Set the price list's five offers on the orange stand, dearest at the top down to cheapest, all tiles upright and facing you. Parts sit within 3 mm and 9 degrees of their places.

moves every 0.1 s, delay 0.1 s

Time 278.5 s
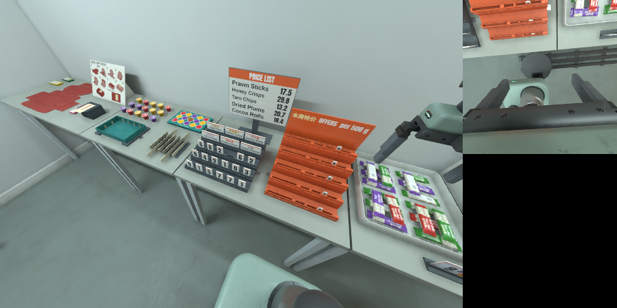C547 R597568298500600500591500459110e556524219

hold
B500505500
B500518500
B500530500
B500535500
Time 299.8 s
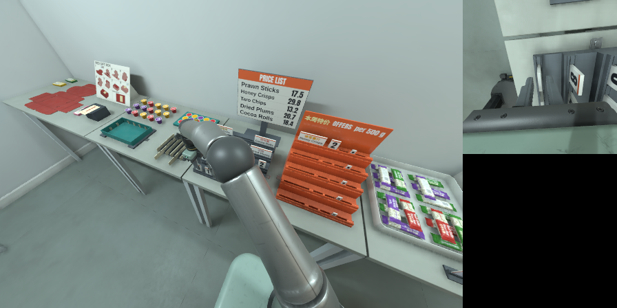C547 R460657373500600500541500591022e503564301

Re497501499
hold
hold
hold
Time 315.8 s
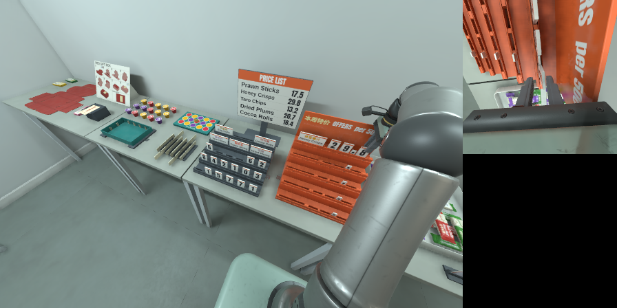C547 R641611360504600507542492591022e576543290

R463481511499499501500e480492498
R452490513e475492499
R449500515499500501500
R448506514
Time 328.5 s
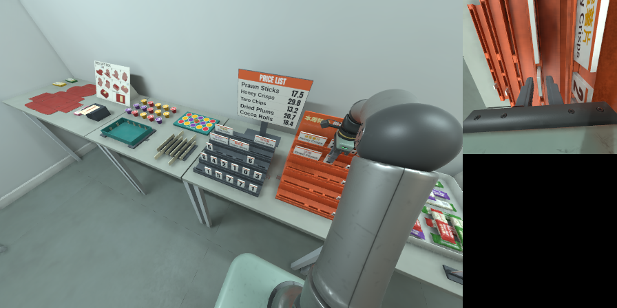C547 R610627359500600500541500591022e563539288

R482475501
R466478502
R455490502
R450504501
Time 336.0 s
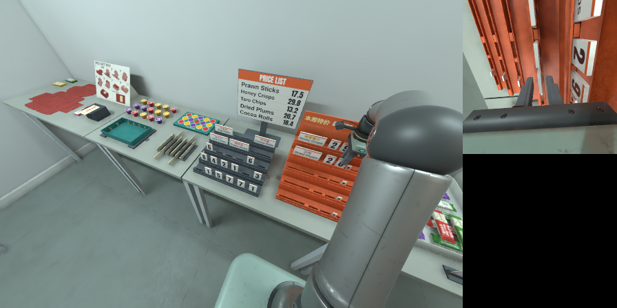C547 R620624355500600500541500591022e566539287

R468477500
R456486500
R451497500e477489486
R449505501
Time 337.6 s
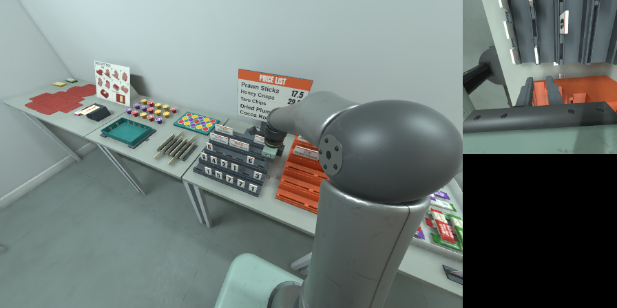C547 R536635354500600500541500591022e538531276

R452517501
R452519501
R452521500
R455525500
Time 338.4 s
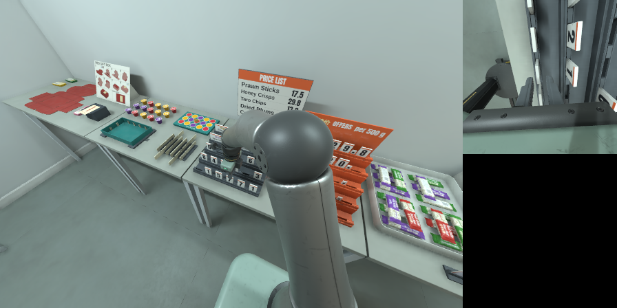C547 R501658354500600500541500591022e521541287

R497515500
R501508500
R501502500
hold
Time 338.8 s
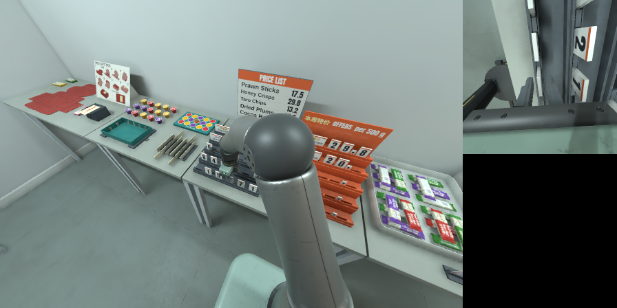C547 R501661354500600500541500591022e520543289

hold
R500500500500500500478
hold
hold
hold
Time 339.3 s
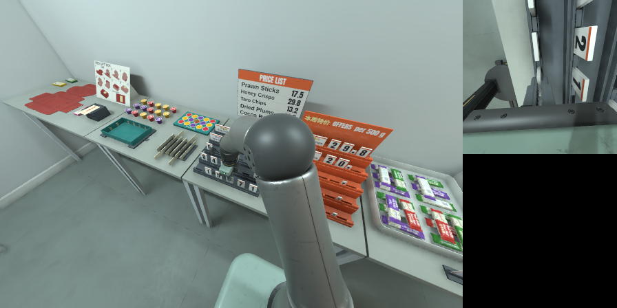C547 R501661354500600500541500591005e520543289

R500498500
R500490500
R501479500
R505467500
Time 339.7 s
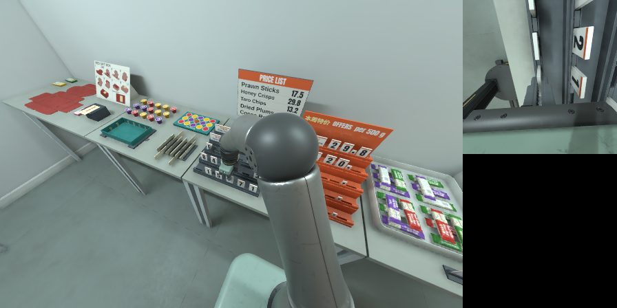C547 R501656354500600500541500591005e521541287

R510461500
R521460499
R533463498
R542469498
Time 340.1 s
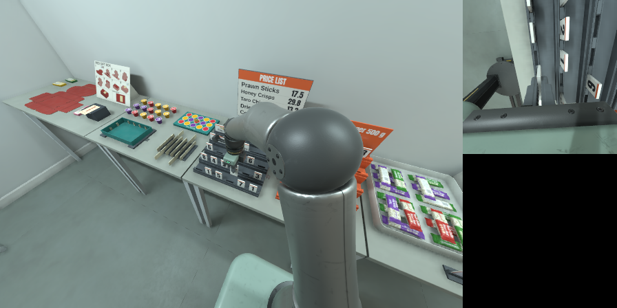C547 R510639354500600500541500591005e529534278

R546477498
R549483497
R551485497
R551486497
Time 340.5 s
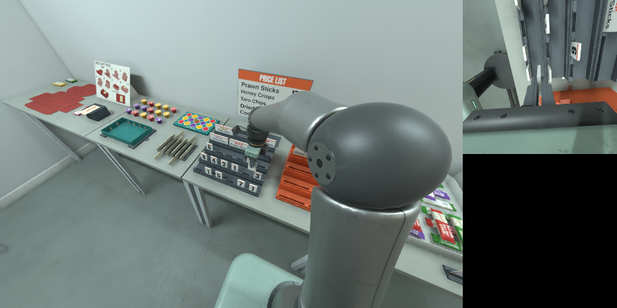C547 R531631353500600500541500591005e538530273

R551487498
R551488498e511497495
R551487497e510498496
R550487497
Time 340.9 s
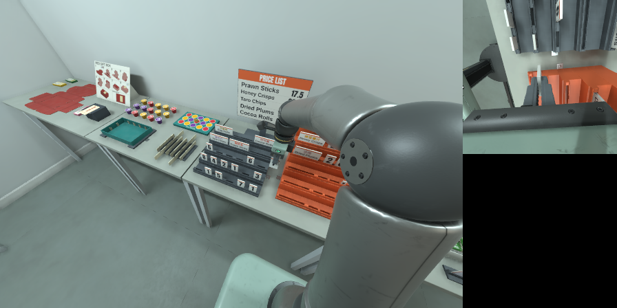C547 R554625352500600500541500591005e544528270

R551487497
R551487498
R551487498
R551488497
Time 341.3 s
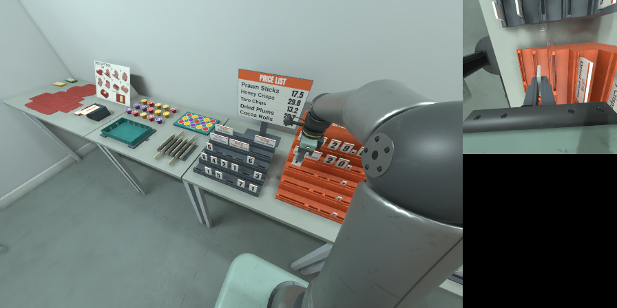C547 R576619351500600500541500591005e550528271

R551487497
R551487497
R551487498
R551487498
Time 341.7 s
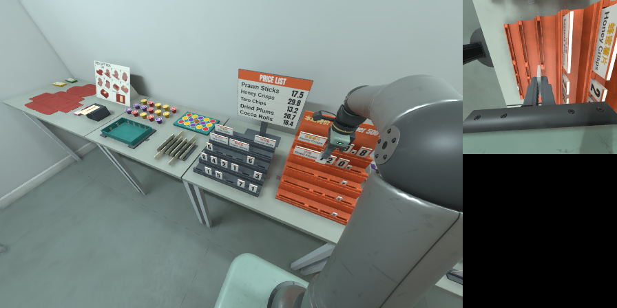C547 R599613350500600500541500591005e556530274

R551488497e515508515
R552491497e516510517
R551495498
R549506498
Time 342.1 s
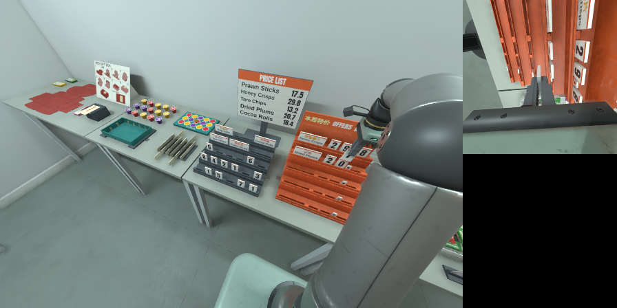C547 R622609349500600500541500591005e564535281

R544518498
R530527499
R515530499
R505524499
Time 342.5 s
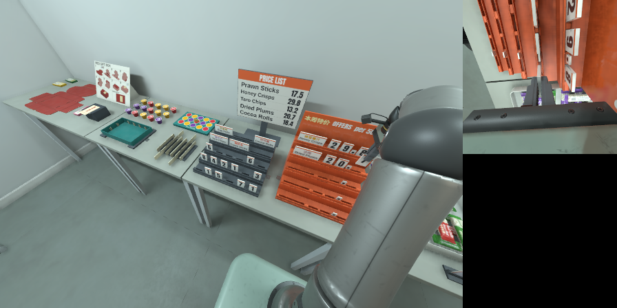C547 R636620348500600500541500591005e572540287

R501516500
R500507500
hold
R500500500
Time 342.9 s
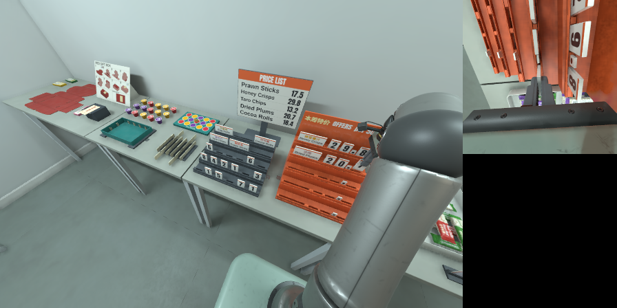C547 R636624348500600500541500591005e572541288

hold
R500501500
R499504500
R499509500
R500512500
R500513500
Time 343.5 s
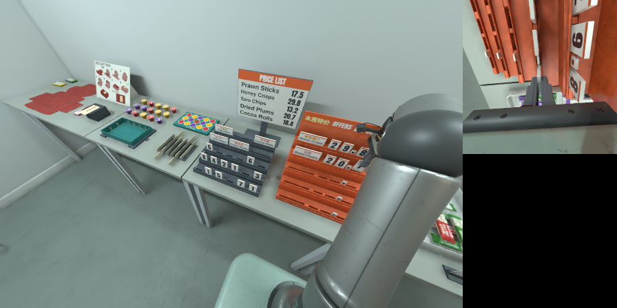C547 R636626348500600500541500591005e573541289

R500509500
hold
hold
R500500500500500500517
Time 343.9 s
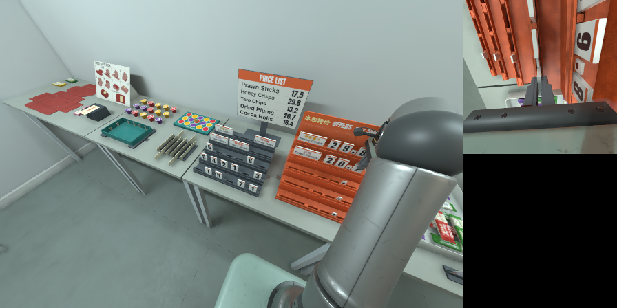C547 R636630348500600500541500591005e573542290

hold
hold
hold
R500498500
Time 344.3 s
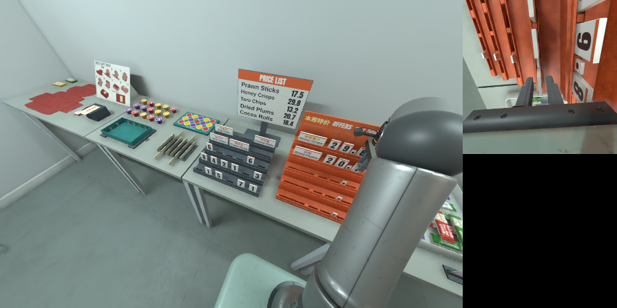C547 R636630348500600500541500591022e573542290

R498488501
R495478503
R483474510e488495498
R472475518
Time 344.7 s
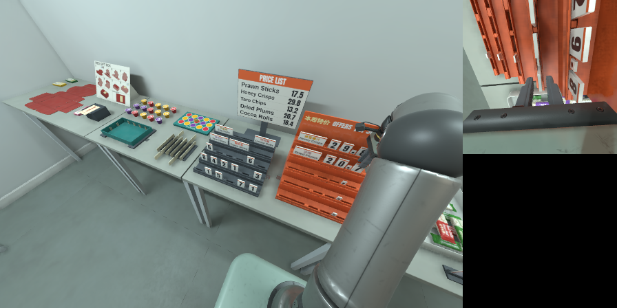C547 R632622350500600500541500591022e570540288

R462479523
R459483525
R457487527
R456490527
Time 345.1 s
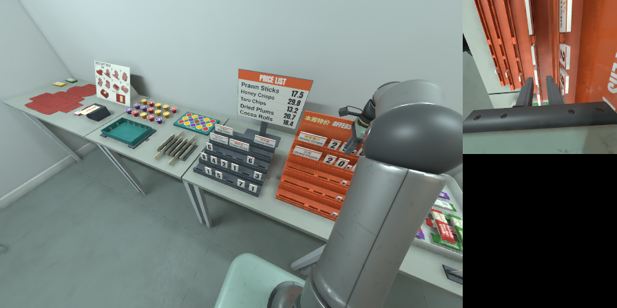C547 R615614361500600500541500591022e563539288

R456491526
R456492527
R456493528e482506511
R455494527
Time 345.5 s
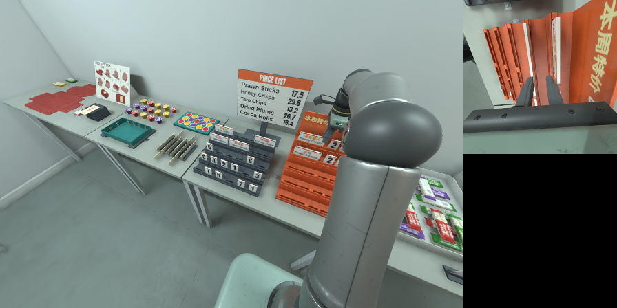C547 R593610374500600500541500591022e556540292

R455496527
R456498527
R456501527
R455504527
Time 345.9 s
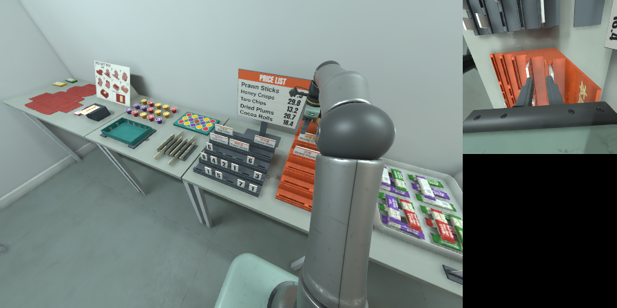C547 R573609386500600500541500591022e549544298

R456509527
R458515526
R461523524
R466531521e483521518
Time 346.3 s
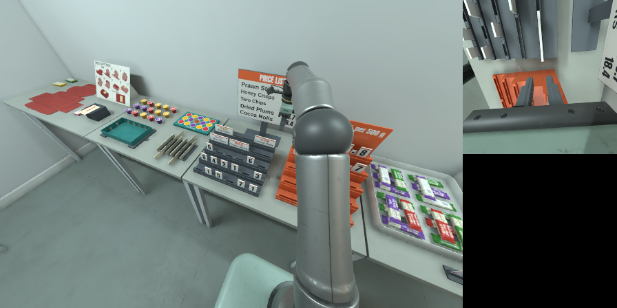C547 R557615396500600500541500591022e543552306

R473539517
R480544512
R489541507
R494535503
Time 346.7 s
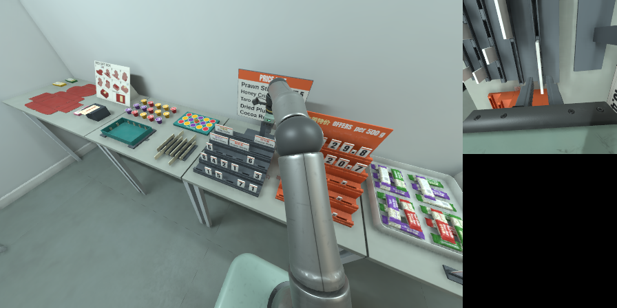C547 R547633401500600500541500591022e538560312

R498524501
R500515500
R501507500
R501502500500499500500
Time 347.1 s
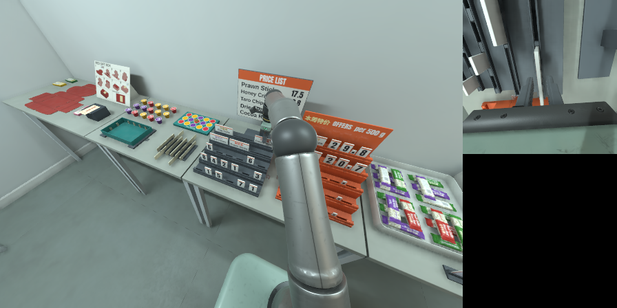C547 R547641401500600500541500591022e538562314

R500500500
hold
R500500500500500500478
hold
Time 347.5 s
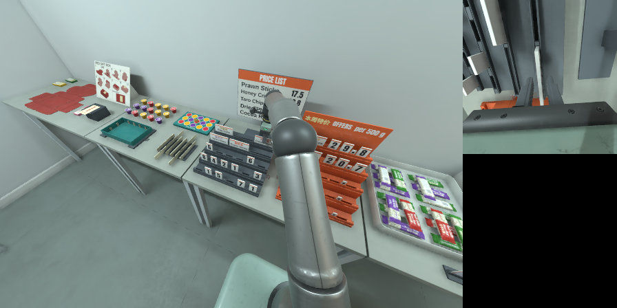C547 R547641401500600500541500591007e538562314

hold
hold
R500498500
R500490500
R500480500
